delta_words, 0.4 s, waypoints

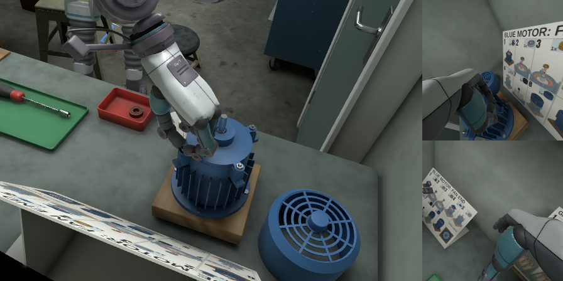R -384 256 434, 0 100 0, -4 0 -100, 119, tips 21 -14 152, 30 130 154, 6 130 155. L 8 440 381, 5 100 -1, -85 5 53, 0, tips 23 -47 133, 27 -71 136, 9 -54 81. Base. Camera 621, 9 73 67, 99 -12 0

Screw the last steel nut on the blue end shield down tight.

R right 0 tipaway 0m500500500 L right 3 tipaway 3 cw 48 tipleft 3t503492496i502509495m500498498 B500500500
